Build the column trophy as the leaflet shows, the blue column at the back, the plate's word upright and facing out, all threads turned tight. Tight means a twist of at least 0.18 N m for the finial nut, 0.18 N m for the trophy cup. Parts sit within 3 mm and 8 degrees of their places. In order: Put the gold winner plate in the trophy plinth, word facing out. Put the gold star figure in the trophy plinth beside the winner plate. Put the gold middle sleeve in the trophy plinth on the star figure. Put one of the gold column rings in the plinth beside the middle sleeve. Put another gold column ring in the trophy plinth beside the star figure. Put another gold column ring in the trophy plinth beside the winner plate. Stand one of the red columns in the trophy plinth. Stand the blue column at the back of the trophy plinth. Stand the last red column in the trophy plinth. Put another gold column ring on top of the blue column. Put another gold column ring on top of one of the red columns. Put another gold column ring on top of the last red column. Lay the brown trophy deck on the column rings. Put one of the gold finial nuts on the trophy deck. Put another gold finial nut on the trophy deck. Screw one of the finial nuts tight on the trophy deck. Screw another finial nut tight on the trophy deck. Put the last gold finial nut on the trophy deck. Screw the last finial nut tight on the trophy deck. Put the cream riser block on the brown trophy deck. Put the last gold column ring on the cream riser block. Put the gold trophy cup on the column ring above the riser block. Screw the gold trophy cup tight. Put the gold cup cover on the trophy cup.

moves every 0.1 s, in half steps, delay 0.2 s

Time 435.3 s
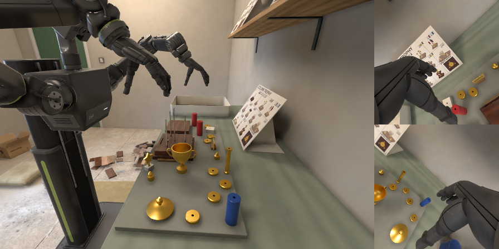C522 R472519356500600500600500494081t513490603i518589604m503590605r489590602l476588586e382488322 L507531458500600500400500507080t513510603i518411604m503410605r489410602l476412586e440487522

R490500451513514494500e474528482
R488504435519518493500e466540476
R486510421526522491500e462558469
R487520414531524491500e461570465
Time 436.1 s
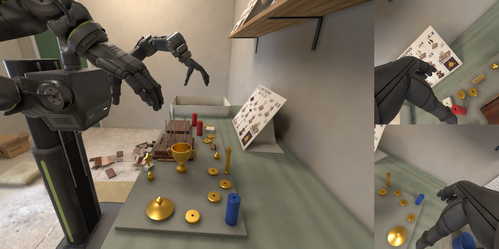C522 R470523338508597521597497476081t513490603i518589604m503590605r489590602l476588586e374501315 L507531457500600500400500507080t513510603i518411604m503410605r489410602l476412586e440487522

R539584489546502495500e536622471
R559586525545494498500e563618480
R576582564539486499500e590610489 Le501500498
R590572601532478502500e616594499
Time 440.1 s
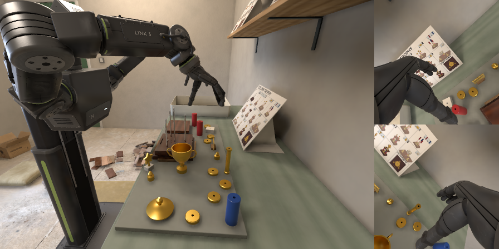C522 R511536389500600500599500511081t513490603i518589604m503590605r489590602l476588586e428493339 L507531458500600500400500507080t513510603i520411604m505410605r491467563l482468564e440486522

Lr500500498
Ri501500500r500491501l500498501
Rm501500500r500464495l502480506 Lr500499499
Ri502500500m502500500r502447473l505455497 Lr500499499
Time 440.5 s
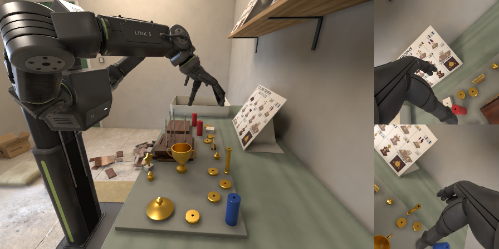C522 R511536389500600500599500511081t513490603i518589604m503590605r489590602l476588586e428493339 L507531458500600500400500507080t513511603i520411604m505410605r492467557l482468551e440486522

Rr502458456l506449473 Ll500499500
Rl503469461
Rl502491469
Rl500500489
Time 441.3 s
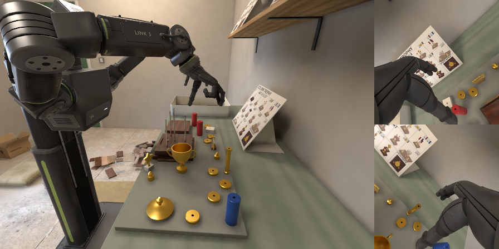C522 R511536389500600500599500511081t513490603i520588605m505589605r491534557l482533551e428493339 L507531458500600500400500507080t513510603i520412605m505411605r492466556l482467550e440486522

R534550501498508499500t500512500i500488500m500488500 L527568476t500488500i500512500m500512500
R550572501498512501500t500512500i500488500m500488500 L538596466t500488500i500512500m500512500
R563588503500514500500t500512500i500495500m500488500 L545616459t500488500i500512500m500512500
R571600503500516500500t500505500i500495500m500495500e560540544 L550626455t500488500i500505500m500512500e557554443
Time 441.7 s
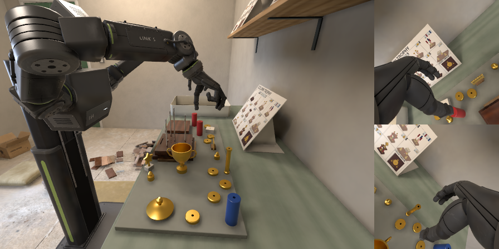C522 R514540389500600500600500508055t513505605i520570605m505574605r491534556l482533550e430495340 L510537455500600500400500506055t513495605i520430605m505426605r492466556l482467550e443488521

R573606502499516498500t500504500i500498500m500496500e562546551 L549630451t500495500i500504500m500505500e558558438
R569602504499516498500t500503500i500497500 L551632451499502498500t500497500m500504500e556564433
R565594503499514496500t501518496i499491498m500490497r500500498l500500499 L551634451t500501500i500501500m500501500e553572429
R553578504499512498500t500504500i500498500m500498500r500500499l500499500 L549630453t501488498i500506499m500507498r500500499l500500499e549580430
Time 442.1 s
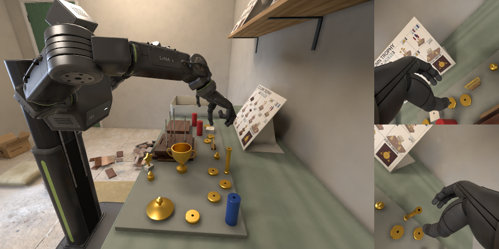C522 R526555390499600500600501500039t513513605i520564605m505565605r491534556l482533550e438500346 L518556448499600500400499506033t513484605i520439605m505438605r492466556l482467550e451496513

R538558502499510498500t500497500i500503500m500502500l500500501 L546624456t500498500i500501500m500501500e541580432
R523536502499506498500m500504501r500500501l500500501 L537602463t500491498i500505499m500504499
L527578472t499503501i500498501m500498501
R502506501 L516548483i500498500
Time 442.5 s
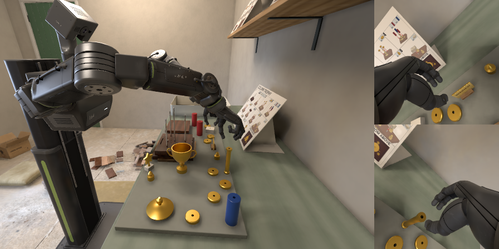C522 R534568390499600500600501493034t513517604i520563605m505563605r491534555l482533550e446508354 L527578440499600501400499507023t513478604i520443605m505442605r492466555l482467550e460509500

L508524492r500500501l500500501
Lt500502500i500499500
hold
hold
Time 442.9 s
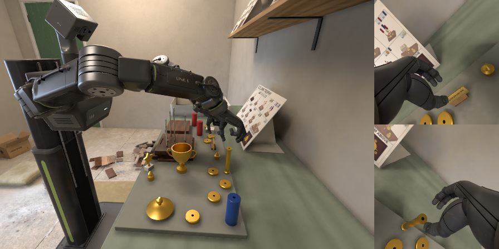C522 R535569390500600500600500493036t513515604i520564605m505563605r491534556l482533550e447509355 L529584438500600500400500507027t512480605i520441605m505441605r492466555l482467550e462513497

hold
hold
hold
L496498501
L494498502
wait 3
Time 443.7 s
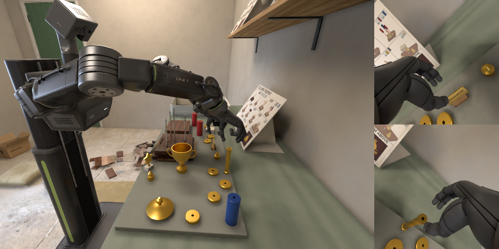C522 R535569390500600500600500493036t513515604i520564605m505563605r491534556l482533550e447509355 L529585438500600500400500507028t512481604i520440605m505441605r492466556l482467550e462514497

hold
L499508502
L499522502
L499540502498502501500
L498552501e509548502
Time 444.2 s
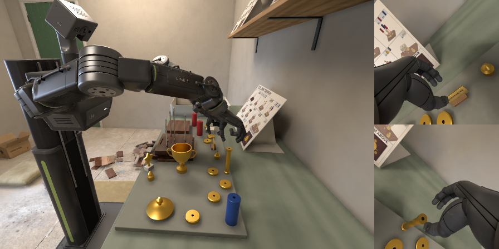C522 R535569390500600500600500493036t513515604i520564605m505563605r491534556l482533550e447509355 L529585438500600500400500507028t512481604i520440605m505441605r492466556l482467550e462514497

L498552501e509550502
L498546501t500497500i500503500m500503500
L499532502t500495500i500505500m500505500
L499522502t500495500i500505500m500505500
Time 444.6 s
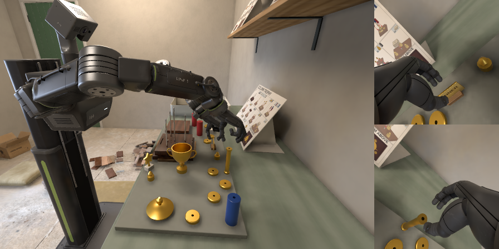C522 R535569390500600500600500493036t513515604i520564605m505563605r491534556l482533550e447509355 L529593438499600500400499508028t512481604i520441605m505441605r492466556l482467550e463519497

Lt500495500i500505500m500505500
Lt500496500i500505500m500505500
Lt500496500i500505500m500505500
Lt500496500i500506500m500505500
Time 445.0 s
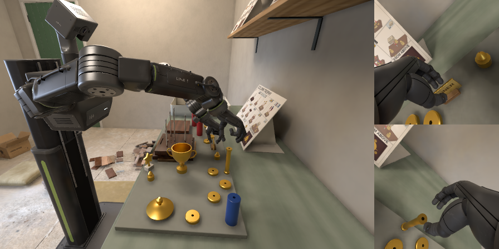C522 R535569390500600500600500493036t513515604i520564605m505563605r491534556l482533550e447509355 L529596438500600499400500508015t513475605i520447605m505447605r492466556l482467550e463522497

Lt500495500i500506500m500505500
Lt500495500i500506500m500506500
Lt500495500i500505500m500506500
hold
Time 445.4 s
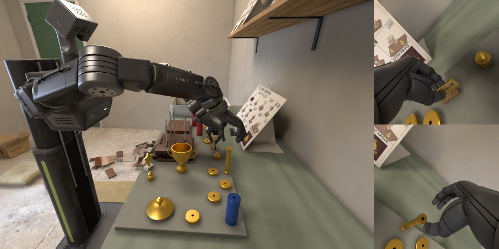C522 R535569390500600500600500493036t513515604i520564605m505563605r491534556l482533550e447509355 L529596438500600499400500508003t513470605i520454606m505453606r492466556l482467550e463523497

Lt500495498i499503498m500502498r500500499l500500499
Lt501490496i498504498m500503497r500500498l500500498
Lt502486494i498505497m499505496r500500497l501500498
Lt502488495l501500498
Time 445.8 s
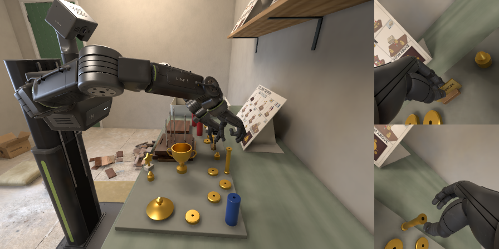C522 R535569390500600500600500493036t513515604i520564605m505563605r491534556l482533550e447509355 L529596438500600499400500508000t512469605i520457606m506456606r492466555l482467550e463523497

Li499507497m499506497r500500498l501500498
Lt501489496r500500498
Li499507498r500500498l500500498
L496486501
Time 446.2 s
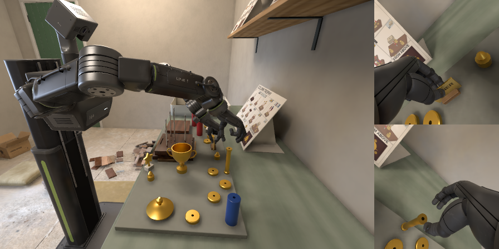C522 R535569390500600500600500493036t513515604i520564605m505563605r491534556l482533550e447509355 L529596438500600499400500508000t513467604i520456605m505456605r492466553l482467547e463523497

L496470501r500500498l500500498
L490442501
L484414500t501488496m500505498r500500498l500499498e489450513
L469390500
